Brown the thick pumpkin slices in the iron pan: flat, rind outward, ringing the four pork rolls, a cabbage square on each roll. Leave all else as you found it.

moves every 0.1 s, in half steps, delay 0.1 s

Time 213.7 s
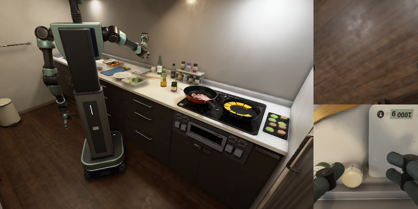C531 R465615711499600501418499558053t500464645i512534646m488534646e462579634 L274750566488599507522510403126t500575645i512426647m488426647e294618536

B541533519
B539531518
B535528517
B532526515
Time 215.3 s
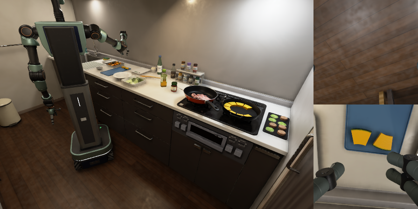C531 R402615751499600501412499547053t500464645i512534646m488534646e409579675 L231750583487599505535510407126t500575645i512426647m488426647e255618556

hold
hold
hold
hold
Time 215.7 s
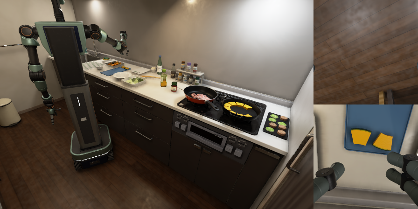C531 R402615751499600501412499547053t500464645i512534646m488534646e409580675 L231750583487599505535509407126t500575645i512426647m488426647e255618556

R500504497500514500500
R500514497500530500500
R499524499500552500500
R499532499500570500500
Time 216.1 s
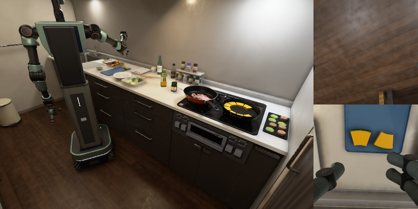C531 R402617751499600501417499556053t500464645i512534646m488534646e409580674 L231750583487599505535510407126t500575645i512426647m488426647e255618556

R500538497499578501500
R500540497499582501500
R501540496500582500500
R501540496500584500500
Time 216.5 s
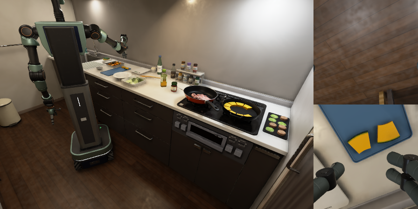C531 R402625751499600500461499592053t500464645i512534646m488534646e408583673 L231750583487599505535510407126t500575645i512426647m488426647e255618556

R503540494499584499500
R501540493499582499500
R500538492500582500500
R501536493500574500500
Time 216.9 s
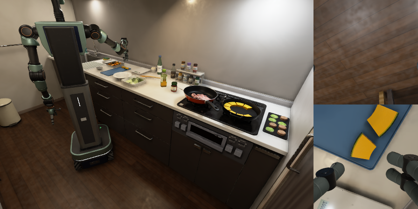C531 R403635750500600500524500597053t500464645i512534646m488534646e406586672 L231750583487599505535510407126t500575645i512426647m488426647e255618556

R503534492500554500500
R501528493501532499500
R500516494500514497500
hold
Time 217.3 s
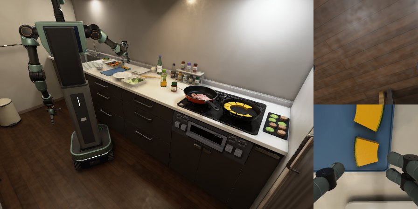C531 R403643749500600500561500579053t500464645i512534646m488534646e406588670 L231750583487599505535510407126t500575645i512426647m488426647e255618556

R497496497500500500500
hold
hold
hold
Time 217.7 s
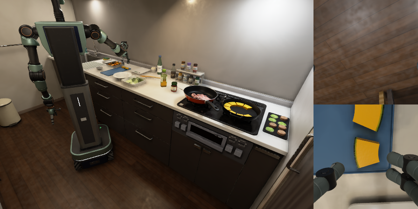C531 R403644749500600500562500578053t500464645i512534646m488534646e406588670 L231750583487599505535510407126t500575645i512426647m488426647e255618556

hold
R501516499
R503536497501500501500
R501546496
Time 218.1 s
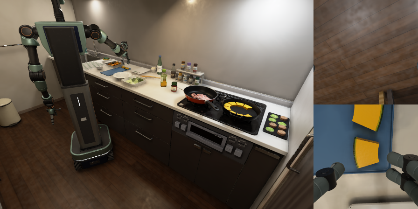C531 R403645749500600500562500578053t500464645i512534646m488534646e405589670 L231750583487599505535510407126t500575645i512426647m488426647e255618556

R501546496
R500540497
R501530499
R499518499
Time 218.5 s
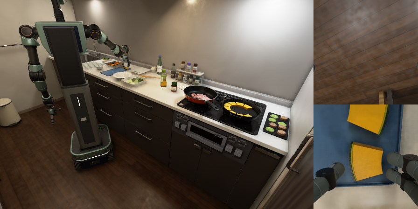C531 R404655749500600500562500578053t500464645i512534646m488534646e403591670 L231750583487599505535510407126t500575645i512426647m488426647e255618556

R499508499
R500502497
hold
hold
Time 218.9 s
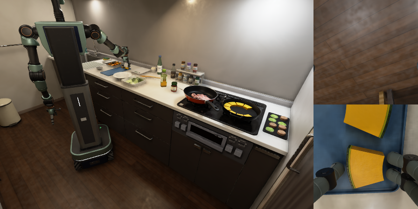C531 R404659749500600500562500578053t500464645i512534646m488534646e401592670 L231750583487599505535510407126t500575645i512426647m488426647e255618556

hold
hold
hold
Ri500499500m500499500
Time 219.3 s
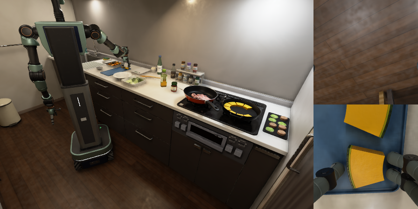C531 R404659749500600500562500578053t500464645i512534646m488534646e401592670 L231750583487599505535510407126t500575645i512426647m488426647e255618556

Rt500505500i500495500m500495500
R499496499500498500500
Ri500495500m500496500
R499498499t500504500i500495500m500496500
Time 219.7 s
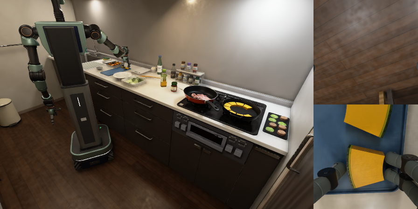C531 R404658749500600500562500579046t500467645i512531646m488530646e401592670 L231750583487599505535510407126t500575645i512426647m488426647e255618556

Rt500500501i500500501m500500501
Rt500503500i500498500m500498500
Rt500506499i500496499m500496499
hold
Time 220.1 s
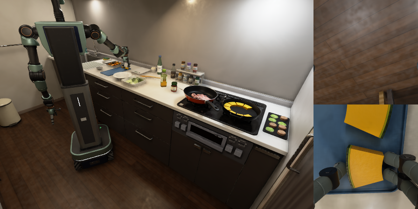C531 R404658749500600500562500579045t500468646i512530647m488530647e401592670 L231750583487599505535510407126t500575645i512426647m488426647e255618556

Rt500507498i500495499m500495499
R500500497
Rm500495499
Ri500495499
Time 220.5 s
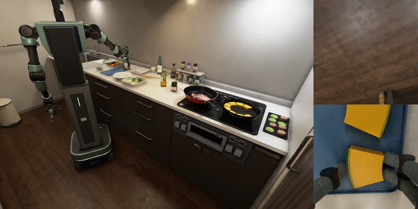C531 R404659749500600500562500579043t500469645i512529647m488529646e401592670 L231750583487599505535510407126t500575645i512426647m488426647e255618556

hold
hold
hold
hold
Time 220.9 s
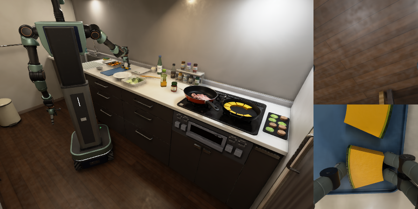C531 R404659749500600500562500579042t500469645i512529647m488529646e401592670 L231750583487599505535510407126t500575645i512426647m488426647e255618556

R499492499
R499484499
R500470500
R501456499500496500500
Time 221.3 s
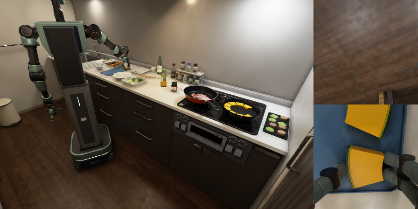C531 R404657749500600500562500579042t500469645i512529647m488529646e402591670 L231750583487599505535510407126t500575645i512426647m488426647e255618556

R499444501500478500500
R499436504501454501500
R499432504501434501500
R500432503501424501500
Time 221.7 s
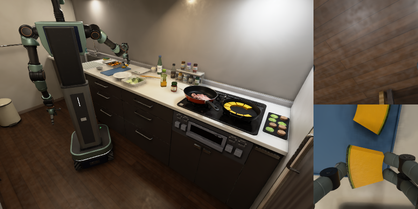C531 R404646750499600500547500588042t500469645i512529647m488529646e405589670 L231750583487599505535510407126t500575645i512426647m488426647e255618556

R499432501503420500500
R500434500501420499500
R499436496500420500500
R500434494500420500500
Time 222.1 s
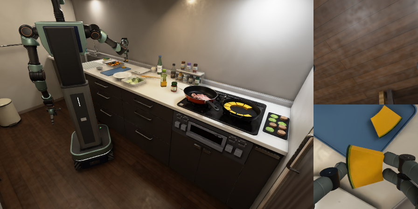C531 R404632751499600501489499599042t500469645i512529647m488529646e408584672 L231750583487599505535510407126t500575645i512426647m488426647e255618556

R499436493501422499500
R500440492500426497500
R500454492499442499500
R499468493500462500500
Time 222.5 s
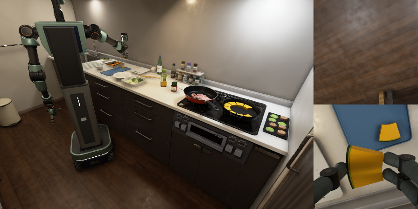C531 R404619750500600501436499577042t500469645i512529647m488529646e411580673 L231750583487599505535510407126t500575645i512426647m488426647e255618556

R500484494500482500500
hold
hold
hold
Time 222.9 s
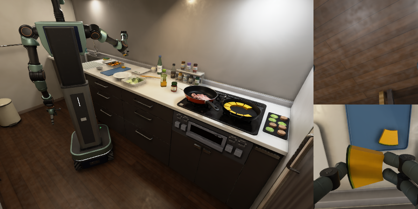C531 R404615749499600500423499564042t500469645i512529647m488529646e412579673 L231750583487599505535510407126t500575645i512426647m488426647e255618556

hold
B499499500
B497497498
B493495496
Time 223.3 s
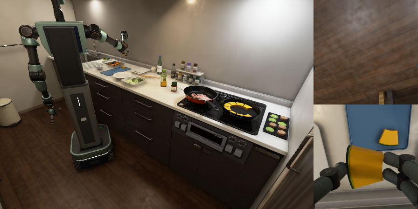C531 R404615749499600500423499564042t500469645i512529647m488529646e412579673 L231750583487599505535509407126t500575645i512426647m488426647e255618556

B488492495
B484489493
R503496494 B480486491
B476483489
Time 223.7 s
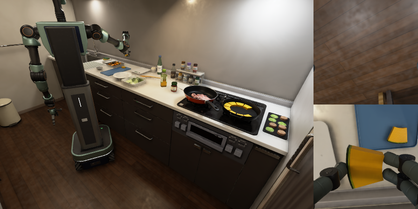C531 R411615745500600500424500565042t500469645i512529647m488529646e418579668 L236750581488599506533509406126t500575645i512426647m488426647e259618554

B473480487
B470478485
B466476484
B463474483
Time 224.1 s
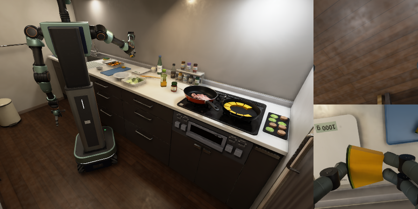C531 R430615733500600500427500568042t500469645i512529647m488529646e434579657 L248750577488599506529509405126t500575645i512426647m488426647e271618549

B458471481
B456469480
B453467478
B452466477
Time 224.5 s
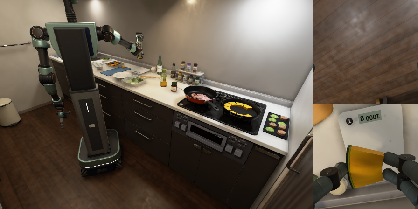C531 R457615715500600500431500573042t500469645i512529647m488529646e456579638 L266750569488599507524509403126t500575645i512426647m488426647e287618539

B448464475
B446462475
B445461475
B442460473
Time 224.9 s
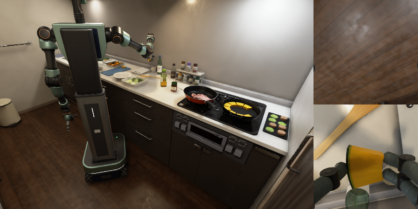C531 R489615689499600500437499577042t500469645i512529647m488529646e483579613 L289750558489599508517509402126t500575645i512426647m488426647e307618527

B443461473
B440459472
B440458472
B440458472
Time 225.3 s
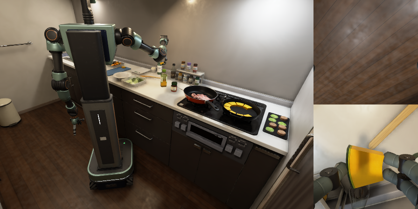C531 R524615657500600500443499582042t500469645i512529647m488529646e511579581 L313750543489599509509509401126t500575645i512426647m488426647e329618510

B439458472
B439458472
B440458471
B442459472
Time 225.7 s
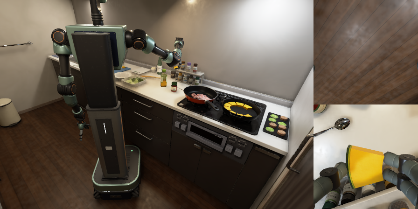C531 R557615621499600500451499587042t500469645i512529647m488529646e538579546 L337750525490599509500509400126t500575645i512426647m488426647e350618491

B441459473
B443461474
B445462474
B447463475
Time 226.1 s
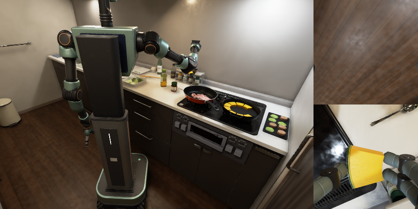C531 R586615583499600500458499591042t500469645i512529647m488529646e560579510 L358750506491599510491509401126t500575645i512426647m488426647e368618472

B448464476
B452466477
B455468478
B456469480
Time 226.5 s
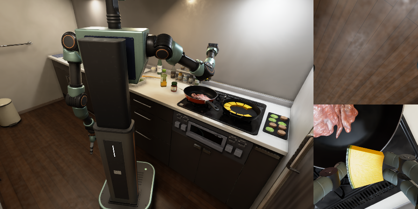C531 R609615547499600501465499594042t500469645i512529647m488529646e577579477 L376750488492599511484510402126t500575645i512426647m488426647e383618453

B458471481
B462473482
B465475483
B469477485
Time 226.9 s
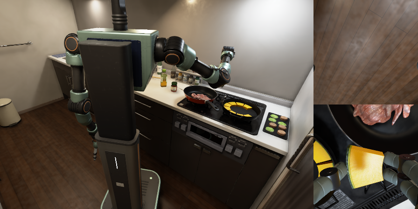C531 R625615517500600501471499596042t500469645i512529647m488529646e589579450 L389750472492599512478510403126t500575645i512426647m488426647e394618437

B473481488
B477484489
B480486491
B485488493
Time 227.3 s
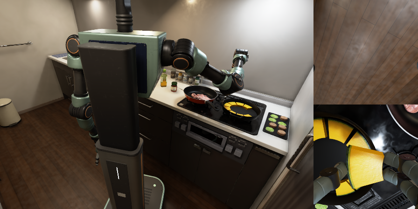C531 R635615497500600501475499597042t500469645i512529647m488529646e597579430 L397750461493599512474510404126t500575645i512426647m488426647e401618426

B489491495
B492495496
B496498498
hold
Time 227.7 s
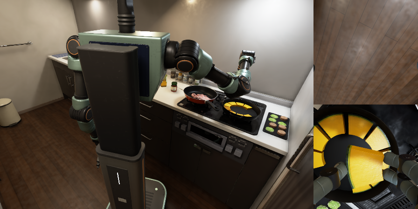C531 R639615487500600501476499597042t500469645i512529647m488529646e600579422 L401750456493599512473510404126t500575645i512426647m488426647e404618421

hold
hold
hold
hold
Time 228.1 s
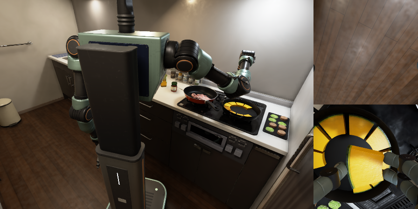C531 R639615488500600500477499597042t500469645i512529647m488529646e600579422 L401750456493599512473509404126t500575645i512426647m488426647e404618421

hold
hold
hold
hold
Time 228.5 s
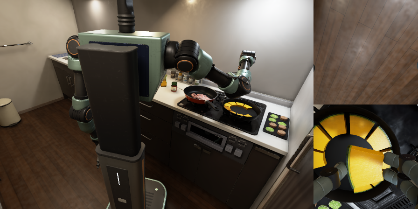C531 R639615487500600501477499597042t500469645i512529647m488529646e600579422 L401750456493599512472510404126t500575645i512426647m488426647e404618421

hold
hold
hold
R509498497501488499500
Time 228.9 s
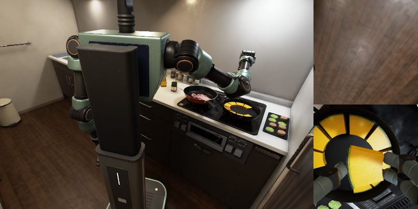C531 R639615487500600501477499597042t500469645i512529647m488529646e600579422 L401750456493599512473510404126t500575645i512426647m488426647e404618421

R524502496501474499500
R543506492501458499500
R557510486501442496500
R562516481500434494500
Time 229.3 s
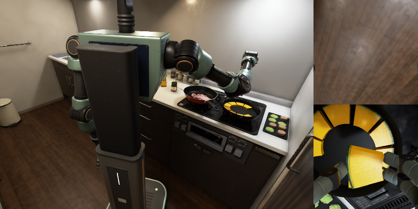C531 R645616487500600501459499591042t500469645i512529647m488529646e600577423 L401750456493599512473510404126t500575645i512426647m488426647e404618421

R561520477499430493500
R554526475496426490500
R551532472493422487500
R541536474490422484500
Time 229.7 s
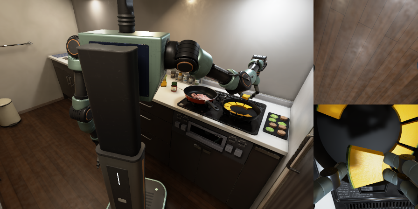C531 R659622482504600501419502558042t500469645i512529647m488529646e601575425 L401750456493599512473510404126t500575645i512426647m488426647e404618421

R533536476490426482500
R516528485493448482500
R501520493496470484500
R497510497497488491500
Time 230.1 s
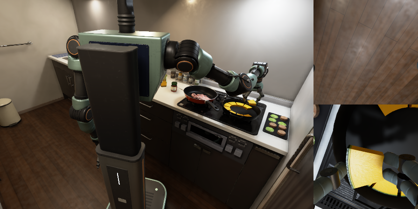C531 R667630478516599499402516510042t500469645i512529647m488529646e601577422 L401750456493599512472510404126t500575645i512426647m488426647e404618421

hold
hold
hold
hold
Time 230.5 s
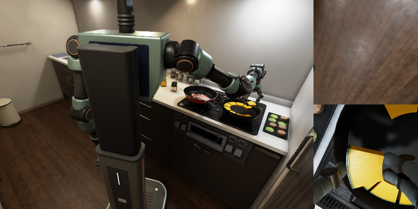C531 R667631477520598499402520504042t500469645i512529647m488529646e600578421 L401750456493599512472509404126t500575645i512426647m488426647e404618421

hold
R497494497
hold
hold
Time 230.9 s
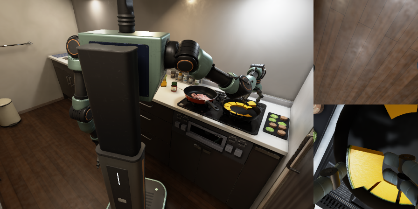C531 R667631477520598499402520505042t500469645i512529647m488529646e600578420 L401750456493599512472510404126t500575645i512426647m488426647e404618421

hold
hold
hold
R500510497
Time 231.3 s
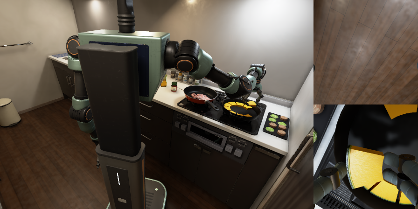C531 R667631477520598499402520505042t500469645i512529647m488529646e600578420 L401750456493599512472510404126t500575645i512426647m488426647e404618421

R504526496501502499500
R507534496
R507536496500502500500
R503534497
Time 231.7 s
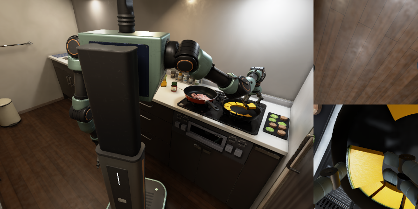C531 R668636477520598499402520506042t500469645i512529647m488529646e599579421 L401750456493599512472510404126t500575645i512426647m488426647e404618421

R499532499
R496520499
R497510497t500504499i500496499m500496499
Rt500501500i500499500m500499500
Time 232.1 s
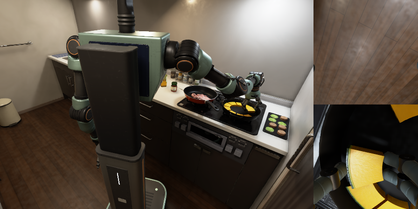C531 R669644477519598499402520506042t500469645i512529647m488529646e598581424 L401750456493599512473510404126t500575645i512426647m488426647e404618421

Rt500499500i500501500m500501500
Rt500498500i500502500m500502500
Rt500498500i500503500m500503500
hold
